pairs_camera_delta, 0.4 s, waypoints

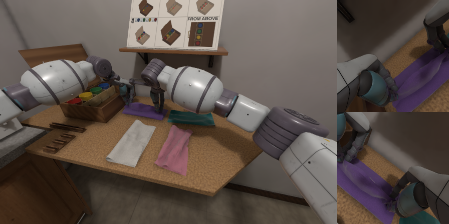R -56 -20 732, 0 85 52, 14 -52 84, 0, tips 24 54 153, 30 74 153, 5 62 155. L -236 -62 789, 0 85 52, -45 46 -76, 0, tips 22 -51 154, 29 -67 155, 5 -63 155. Base. Head 10 32. Camera 1327, 0 -85 -52

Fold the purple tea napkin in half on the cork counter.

R: position x=+4 y=+4 z=+20 rotation rx=+0.2 ry=+0.0 rz=+0.0 thumb thumb_x=-1 thumb_y=+12 thumb_z=-5 index index_x=+0 index_y=-4 index_z=-1 middle middle_x=+1 middle_y=-6 middle_z=-3 | L: position x=+5 y=+5 z=+24 rotation rx=+0.2 ry=+0.0 rz=+0.0 grip=+1 thumb thumb_x=+1 thumb_y=-15 thumb_z=-5 index index_x=+0 index_y=+10 index_z=-4 middle middle_x=+1 middle_y=+6 middle_z=-3 | head pan=-0.1 tilt=+0.0
